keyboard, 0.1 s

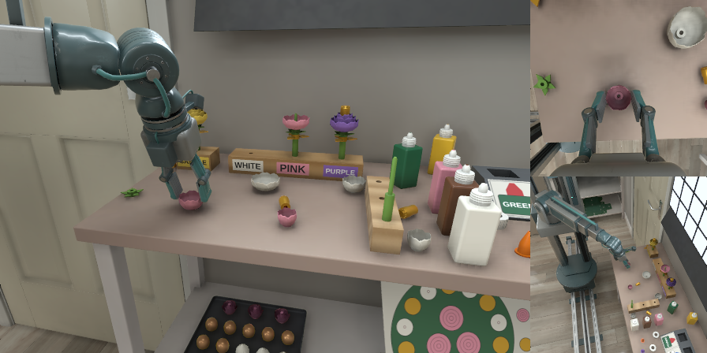R -132 242 529, 8 94 33, 97 0 -23, 42. Base. Camera 1077, -1 38 92, 100 1 0

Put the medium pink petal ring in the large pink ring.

> d8 r11 w5 q1 x10
